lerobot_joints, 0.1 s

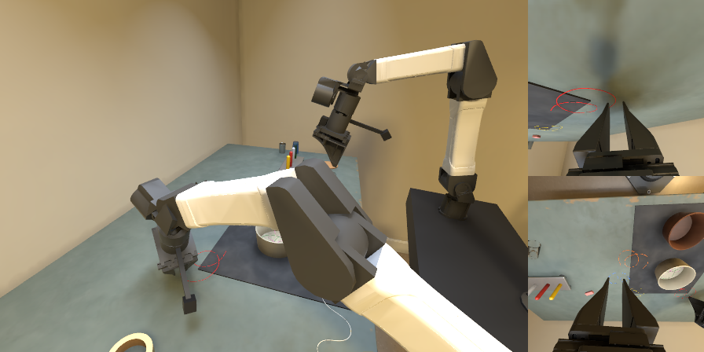R joints 12 11 90 63 93 10, 398 -226 986, 28 1 -96, -3 100 1, 23. L joints 7 63 48 36 75 -22, 653 196 817, 48 -33 -81, 55 84 -1, 22. Camera 292 489 1260, 40 -81 -42, -90 -44 1
{"right_j1.pos": 12.4, "right_j2.pos": 10.7, "right_j3.pos": 89.9, "right_j4.pos": 63.4, "right_j5.pos": 92.6, "right_j6.pos": 10.2, "right_grip.pos": 30, "left_j1.pos": 7.1, "left_j2.pos": 63.4, "left_j3.pos": 48.4, "left_j4.pos": 35.7, "left_j5.pos": 74.7, "left_j6.pos": -21.5, "left_grip.pos": 30}

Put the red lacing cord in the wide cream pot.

{"right_j1.pos": 12.4, "right_j2.pos": 10.7, "right_j3.pos": 89.9, "right_j4.pos": 63.4, "right_j5.pos": 92.6, "right_j6.pos": 10.2, "right_grip.pos": 30, "left_j1.pos": 7.1, "left_j2.pos": 63.1, "left_j3.pos": 49.7, "left_j4.pos": 34.7, "left_j5.pos": 74.7, "left_j6.pos": -21.5, "left_grip.pos": 30}
